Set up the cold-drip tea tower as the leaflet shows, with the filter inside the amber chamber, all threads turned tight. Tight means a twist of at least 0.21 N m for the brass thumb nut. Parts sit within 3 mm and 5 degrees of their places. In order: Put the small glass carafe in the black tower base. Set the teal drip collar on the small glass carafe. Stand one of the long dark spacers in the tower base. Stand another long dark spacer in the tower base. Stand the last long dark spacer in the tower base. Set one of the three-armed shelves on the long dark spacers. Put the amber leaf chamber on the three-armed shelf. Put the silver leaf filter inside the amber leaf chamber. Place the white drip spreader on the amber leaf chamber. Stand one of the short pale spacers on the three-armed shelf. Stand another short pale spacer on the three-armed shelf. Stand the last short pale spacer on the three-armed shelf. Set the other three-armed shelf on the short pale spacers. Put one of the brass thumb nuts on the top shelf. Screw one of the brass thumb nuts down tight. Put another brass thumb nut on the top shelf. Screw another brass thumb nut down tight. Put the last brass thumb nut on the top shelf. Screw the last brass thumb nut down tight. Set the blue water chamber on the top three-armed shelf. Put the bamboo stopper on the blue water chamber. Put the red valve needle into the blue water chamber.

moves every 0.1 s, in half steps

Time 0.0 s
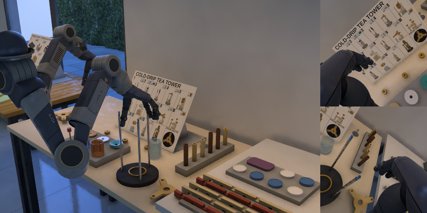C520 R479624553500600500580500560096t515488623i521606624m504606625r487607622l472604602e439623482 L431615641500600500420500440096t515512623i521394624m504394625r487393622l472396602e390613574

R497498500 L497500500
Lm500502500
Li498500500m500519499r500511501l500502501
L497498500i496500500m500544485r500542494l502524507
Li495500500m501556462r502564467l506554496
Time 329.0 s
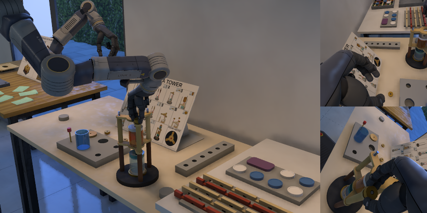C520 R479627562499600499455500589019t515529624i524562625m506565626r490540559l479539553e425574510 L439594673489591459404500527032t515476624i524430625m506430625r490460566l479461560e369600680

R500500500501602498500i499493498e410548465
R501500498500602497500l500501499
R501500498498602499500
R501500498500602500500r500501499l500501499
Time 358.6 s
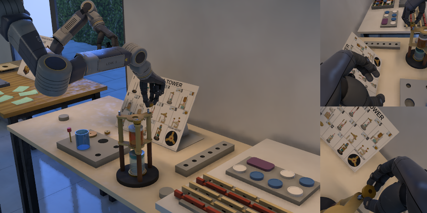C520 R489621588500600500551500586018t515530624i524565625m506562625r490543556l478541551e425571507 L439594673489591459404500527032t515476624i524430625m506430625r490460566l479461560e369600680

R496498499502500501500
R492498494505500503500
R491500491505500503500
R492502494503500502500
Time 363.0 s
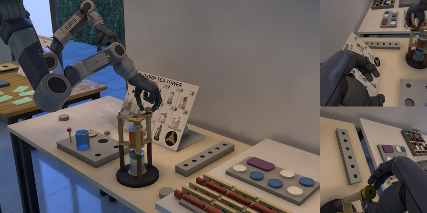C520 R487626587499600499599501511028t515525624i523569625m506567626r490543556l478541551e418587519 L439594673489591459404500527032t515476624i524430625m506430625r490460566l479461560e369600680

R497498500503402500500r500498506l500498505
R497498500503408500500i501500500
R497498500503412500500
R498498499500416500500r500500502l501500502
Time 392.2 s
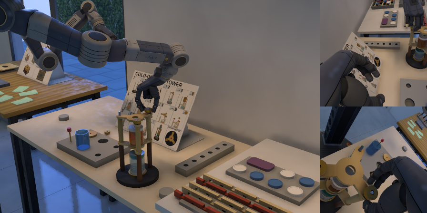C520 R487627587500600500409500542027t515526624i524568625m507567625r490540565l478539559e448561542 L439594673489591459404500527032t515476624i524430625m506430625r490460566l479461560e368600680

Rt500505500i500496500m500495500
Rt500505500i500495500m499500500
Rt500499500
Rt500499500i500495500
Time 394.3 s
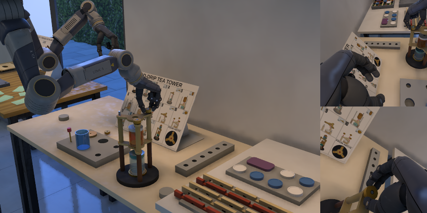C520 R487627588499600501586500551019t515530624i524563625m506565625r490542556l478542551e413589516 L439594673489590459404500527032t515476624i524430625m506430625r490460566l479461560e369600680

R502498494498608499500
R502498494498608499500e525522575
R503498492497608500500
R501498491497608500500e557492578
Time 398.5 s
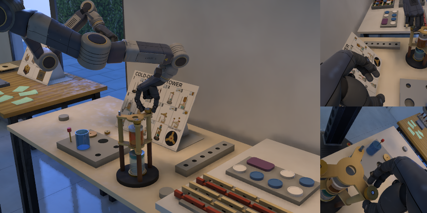C520 R487627587500600500409500542030t515524624i524569625m507570625r490540566l479539560e448562543 L439594673489591459404500527032t515476624i524430625m506430625r490460566l479461560e369600680

Rt500504500i500496500m500495500
hold
Rt500504500i500496500m500495500
Rt500499500i500496500m499500500
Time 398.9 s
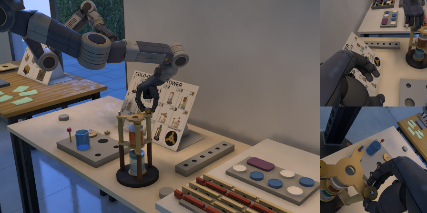C520 R487627587500600500409500542023t515527624i524565625m507566626r490540566l479539560e448562543 L439594673489591459404500527032t515476624i524430625m506430625r490460566l479461560e369600680

hold
Rt500502500i499500500m500498499
Rt500508499i499498500m500495499r500500499l500500499
R498500499500502500500t501509498i499498499r500500497l500500497
R498500499500514500500t501507498
R497500500500532500500t501507498i499496499m500495498r500500497e491508471
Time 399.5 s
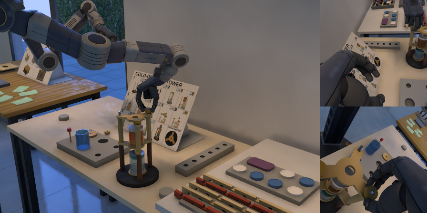C520 R487627587500600500411500546021t515529624i524564625m506566626r490540563l479539557e448563542 L439594673489591459404500527032t515476624i524430625m506430625r490460566l479461560e369600680

R496500499500562500500t501508498i499495499m500494498r500500497l501501498
R497500498500590500500l501501498
R498500499501604498500t501509498r500500497l501501498e437548409
R498500499501606498500t501511498m500494498r500500497l500500498
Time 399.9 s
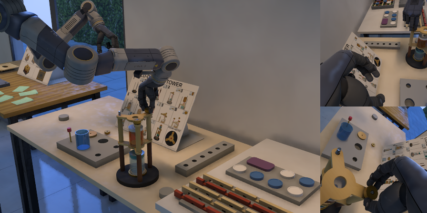C520 R487627587500600500453500588021t515529624i524564625m506565625r490540561l479540555e438570525 L439594673489590459404500527032t515476624i524430625m506430625r490460566l479461560e369600680

R500500497500608500500t501512497i499494498m500493497l500500498
R501500498500608500500t501512497r500501497l500500498e426540445
R501500498500602500500i499493498m500492497l500501498
R500500497501596498500
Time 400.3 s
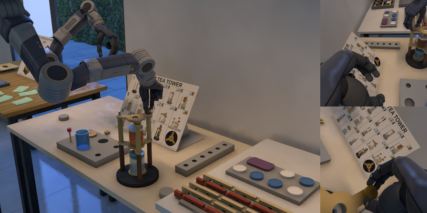C520 R487627587499600499530501595020t515530624i524564625m506565625r490541557l479541553e423579512 L439594673489590459404500527032t515476624i524430625m506430625r490460566l479461560e369600680

R500500497501594498500r500501499l500501499
R501500498500592500500
R502500497500594500500
R502498497500602500500r499502499l500500499
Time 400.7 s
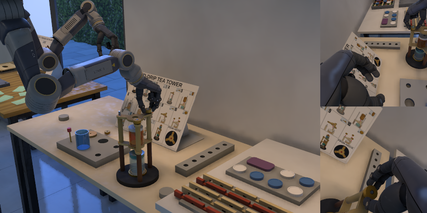C520 R487627587499600500584500554020t516529624i524564625m506564625r490541556l478542552e414588515 L439594673489591459404500527032t515476624i524430625m506430625r490460566l479461560e369600680

R501498496498606499500e501542567
R502500494498608499500
R502498494498608499500e540510575
R501498496498608499500
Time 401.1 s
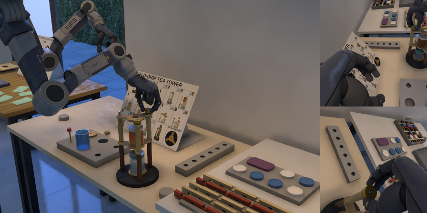C520 R487627587499600501597501477020t516529624i524564625m506563625r490543556l478541551e416595530 L439594673489591459404500527032t515476624i524430625m506430625r490460566l479461560e369600680

R501498496498608499500t500513496m499496498
R501498496500608500500e557478585
R501498496500590500500
R501498496497548500500
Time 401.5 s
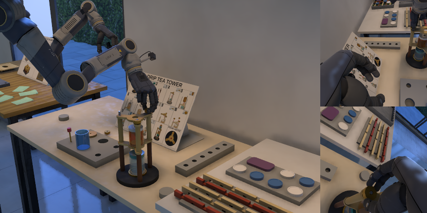C520 R487627587500600501554500416020t514528624i524563625m506562624r490543556l478541551e427592547 L439594674489591459404500527032t515476624i524430625m506430625r490460566l479461560e369600680

R499498494499514502500
R499498494500502500500
hold
hold
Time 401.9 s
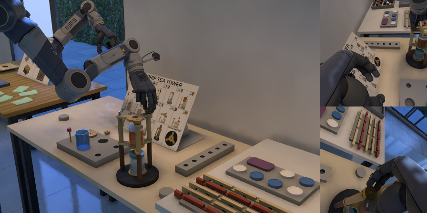C520 R487627587500600500548500413020t514528624i524563625m506562624r490543556l478541551e428592549 L439594673489591459404500527032t515476624i524430625m506430625r490460566l479461560e369600680

R498498499500500500500t502515496i499495498m500497499
hold
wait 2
R498498499500500500500
hold
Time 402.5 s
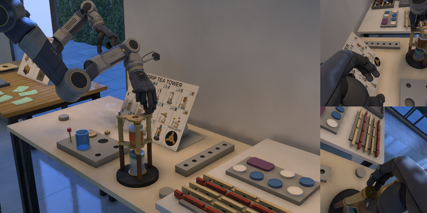C520 R487627587500600499548499412020t515529624i524564625m506563624r490543556l478541551e428592550 L439594673489590459404500527032t515476624i524430625m506430625r490460566l479461560e369600680

hold
hold
R499498494500494500500t501511497i499495498m500497499
R500498493502480501500t501504499i500498500m500499500
R502500494502446501500t500499500i500501500m500501500
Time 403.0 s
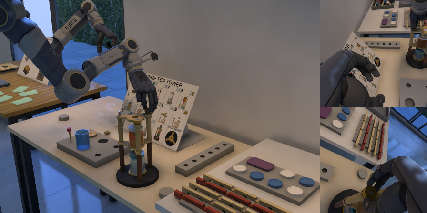C520 R487627587500600500558500419021t515527624i524564625m505563624r490543556l478541551e427592548 L439594674489590459404500527032t515476624i524430625m506430625r490460566l479461560e369600680

R502500494500410500500t499499500i500502500m500503500e458518428
R499500494501392498500t499498500i500504500m500504500
R497498498501388498500e444510416
R497498500501388498500m500502500
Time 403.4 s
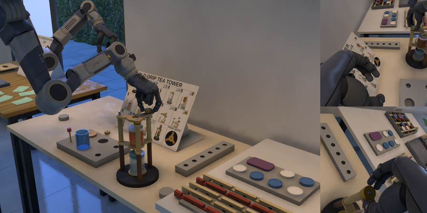C520 R487627587500600500599500484027t515525624i524568625m505567624r490543556l478541551e416595531 L439594673489591459404500527032t515476624i524430625m506430625r490460566l479461560e369600680

R499498502500390500500m500501500e469484424
R498498503501392498500i500501500m500502500r500499502l500499501
R496498502501394498500t500499500m501502501r500498506l501498505
R496498499503398500500i500501500r500498504
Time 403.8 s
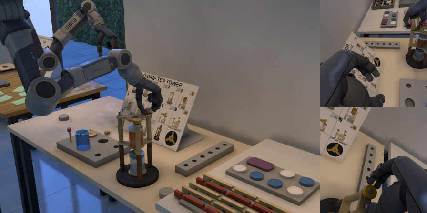C520 R487627587500600499580501559029t515524624i524569625m506569625r490541559l478540554e413590516 L439594673489590459404500527032t515476624i524430625m506430625r490460566l479461560e369600680

R497498498503402500500r500499507
R498498499503404500500r500499505l500500505
R499496502503404500500
R499496502501402498500l500500502
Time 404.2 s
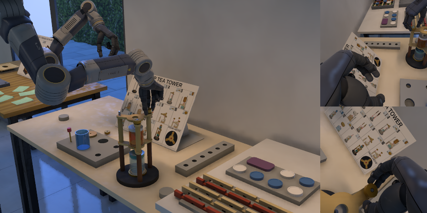C520 R487627587500600499521501598030t515524624i524569625m506569625r490540565l478539559e422579512 L439594673489591459404500527032t515476624i524430625m506430625r490460566l479461560e369600680

R498496503501396498500r500500501l501500501
R496496502502392501500e584450562
R497496500502390501500
R497498500500390500500
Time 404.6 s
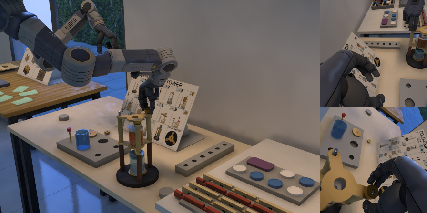C520 R487627587500600500443500582030t515524624i524569625m506569625r490540566l479539559e439570525 L439594673489591459404500527032t515476624i524430625m506430625r490460566l479461560e369600680

R496498502500390500500
R497498500500408500500e547454600
R497498500498450499500
R497498498
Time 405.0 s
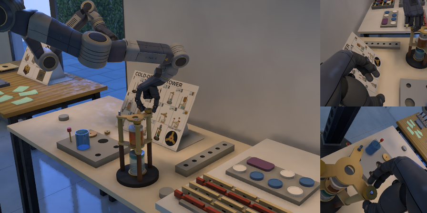C520 R487627587500600500409500542030t515524624i524569625m506569625r490540566l479539559e448561542 L439594673489590459404500527032t515476624i524430625m506430625r490460566l479461560e369600680

hold
R498498496500500500500
R498500499
hold
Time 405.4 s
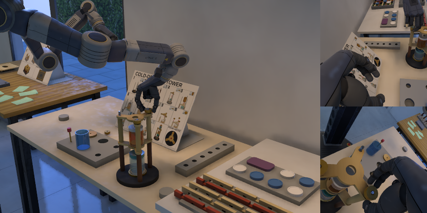C520 R487627587500600500409500542030t515524624i524569625m506569625r490540566l479539559e448561543 L439594673489591459404500527032t515476624i524430625m506430625r490460566l479461560e369600680

Rt500505500i500496500m500495500
hold
Ri500496500m500495500
Ri500496500m500499500
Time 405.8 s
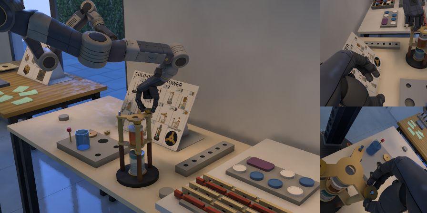C520 R487627587500600500409500542023t515527624i524565625m507565626r490540566l479539559e448561543 L439594673489591459404500527032t515476624i524430625m506430625r490460566l479461560e369600680

Rt500499500i500496500
Ri500496500
Rt501505499i500499500m500496499
Rt502520494i498492497m499490496r500500498l500500498
Rt504534487i497485494m499483492r500500497
Rt504538483i497482493m499481491l501500497
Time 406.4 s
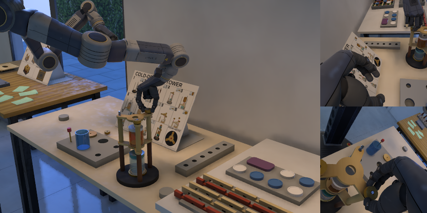C520 R487627587500600500409500542018t515530624i523562625m506564625r490540564l479539558e448561543 L439594673489591459404500527032t515476624i524430625m506430625r490460566l479461560e369600680

R497498500500506500500t504536484m499481491r500500497
R497498500500520500500i498482493m499480491r500500497l501501498
R497498500501540498500l500500498
R497498500501566498500r500500497l500500498
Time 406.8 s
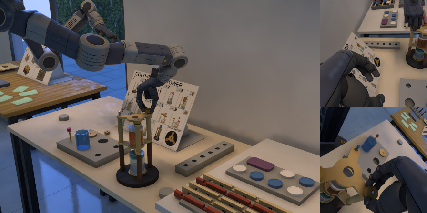C520 R487627587500600500417500556017t515531624i525561625m506564625r490540561l479540555e447563538 L439594673489591459404500527032t515476624i524430625m506430625r490460566l479461560e369600680

R499500502500582500500e457534425
R500500500500588500500t504536483r500501497l500501498
R500498500500590500500e441536428
R500498500500592500500
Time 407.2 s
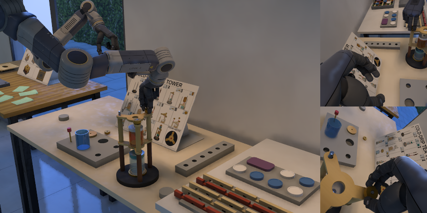C520 R486627587500600500467500594017t515531624i525561625m506564625r490541558l478540553e435572521 L439594673489591459404500527032t515476624i524430625m506430625r490460566l479461560e369600680

R501500498501590498500t503535483r500501498l500501498
R501500498501590498500e441530455
R502500497500590500500
R502500497500590500500r499502499
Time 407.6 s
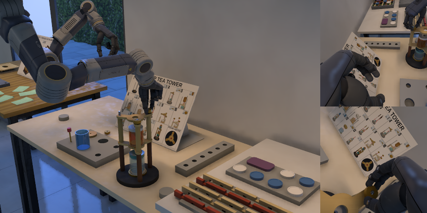C520 R486627587500600500534500594017t515531624i525561625m506564625r490541556l478541551e422579511 L438594673489591459404500527032t515476624i524430625m506430625r490460566l479461560e369600680

R504498498500584500500
R504498498501568498500
R503498495500554497500
R503498495498548499500
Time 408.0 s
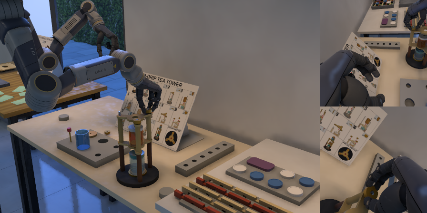C520 R486627588500600502577499564017t515530624i525561625m506564625r489543556l478541551e415585512 L439594673489591459404500527032t515476624i524430625m506430625r490460566l479461560e369600680

R503498495497546500500
R503498495497546500500e500518524
R502498494497546500500
R503498492498546499500
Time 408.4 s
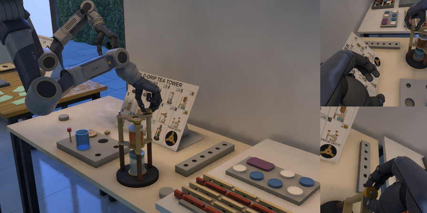C520 R487627588500600501594500535017t514530624i525560625m506564625r489543556l478541551e413590517 L439594673489591459404500527032t515476624i524430625m506430625r490460566l479461560e369600680

R503498492498548499500
R503498492497548500500
R503498492497548500500e520504531
R501498491497548500500
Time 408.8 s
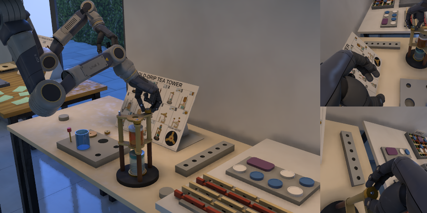C520 R487627588500600502600500500017t513530624i525560624m506564625r489543556l478541551e414594524 L439594673489590459404500527032t515476624i524430625m506430625r490460566l479461560e369600680

R501498491496540499500t506537483i496486494
R501498491496522499500
hold
hold
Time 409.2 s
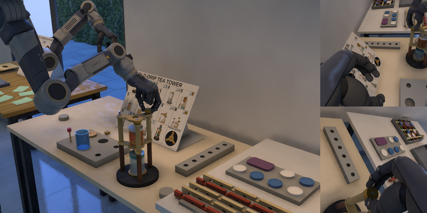C520 R487627588501600501598499483017t513530624i524560624m506564625r489543556l478541551e416594528 L439594674489590459404500527032t515476624i524430625m506430625r490460566l479461560e369600680

R500498490497516500500
R500498490499532502500
R500498490499538502500t508537483i497485494m499480490
R500498490497538500500
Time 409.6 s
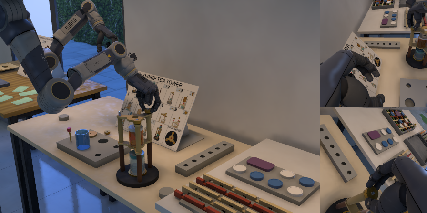C520 R487627588501600502594500465017t513530624i524560624m506564625r489543556l478541551e418595532 L439594673489590459404500527032t515476624i524430625m506430625r490460566l479461560e369600680

R500498490496540502500
R498498489496538502500e527490527
R497498490497524500500
hold
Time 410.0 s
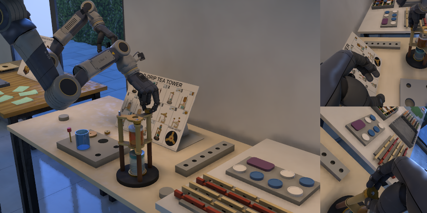C520 R487627588501600501583500444017t513530624i523560624m506564625r489543556l478541551e422594537 L439594674489590459404500527032t515476624i524430625m506430625r490460566l479461560e369600680

hold
R498498489496516502500
R498498489496532502500
R497498490499540502500
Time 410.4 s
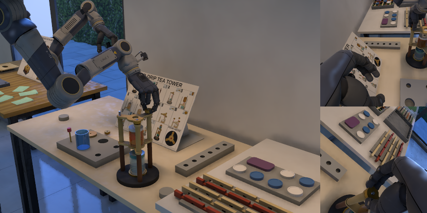C520 R488627588501600501577500436017t512530624i523560624m506565626r489543556l478541551e424593540 L439594673489590459404500527032t515476624i524430625m506430625r490460566l479461560e369600680

R493498493499540502500
R491498491498538503500
R491498491498536503500t511536483i498486494m499478489
R490498493498524503500
